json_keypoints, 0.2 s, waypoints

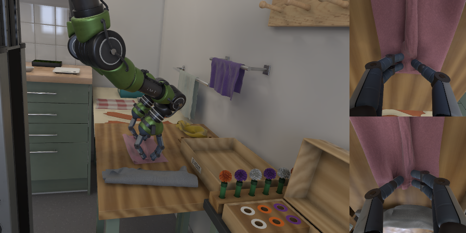R 368 20 17, 0 0 -100, 100 4 0, 15, tips 0 -17 145, 12 15 146, -12 15 146. L 361 217 17, 1 0 -100, -100 -4 -1, 15, tips 0 16 145, 12 -16 146, -12 -16 146. Camera 199 -919 455, 25 93 -28, 97 -23 10
{"right": {"points": [368.0, 19.9, 137.3, 351.2, 19.3, 17.2, 385.7, 20.6, 17.3], "thumb": [0.0, -16.9, 145.0], "index": [11.5, 14.8, 146.1], "middle": [-11.5, 14.8, 146.0]}, "left": {"points": [360.3, 217.0, 137.4, 343.8, 216.7, 17.3, 378.4, 218.0, 17.6], "thumb": [0.0, 15.7, 144.8], "index": [11.5, -16.0, 146.4], "middle": [-11.5, -15.9, 146.4]}}

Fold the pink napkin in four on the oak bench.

{"right": {"points": [373.7, 20.6, 136.1, 344.2, 19.4, 16.0, 404.1, 21.6, 16.2], "thumb": [0.0, -30.3, 146.6], "index": [11.5, 26.7, 147.6], "middle": [-11.5, 28.9, 147.4]}, "left": {"points": [364.2, 216.7, 135.9, 338.8, 216.5, 15.6, 393.1, 218.5, 16.4], "thumb": [0.0, 30.9, 146.2], "index": [11.5, -22.1, 146.5], "middle": [-11.5, -21.7, 146.5]}}
